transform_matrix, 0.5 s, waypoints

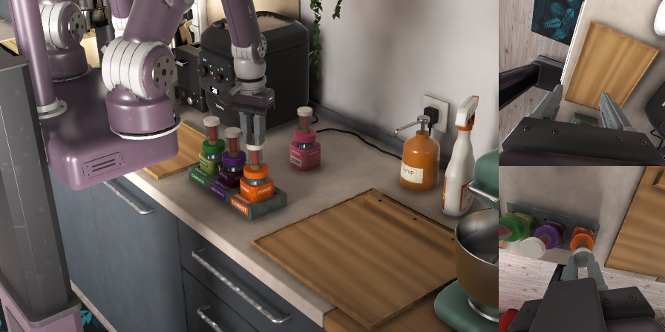R 407 -38 187, 1 0 -100, 40 -92 0, 22. L 322 380 179, -1 -1 -100, 99 16 -1, 69. Base. Camera -495 -1311 914, 51 73 -46, 81 -59 -5
right matrix: 0.916 0.401 0.008 0.407 0.401 -0.916 0.002 -0.038 0.008 0.002 -1.000 0.187; gripper: 0.022
left matrix: -0.161 0.987 -0.010 0.322 0.987 0.161 -0.008 0.380 -0.006 -0.011 -1.000 0.179; gripper: 0.069
base: 0.000 0.000 0.000

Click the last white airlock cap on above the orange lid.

right matrix: 0.916 0.401 0.002 0.366 0.401 -0.916 0.003 -0.056 0.003 -0.002 -1.000 0.219
left matrix: -0.161 0.987 -0.012 0.323 0.987 0.161 -0.008 0.380 -0.006 -0.013 -1.000 0.179
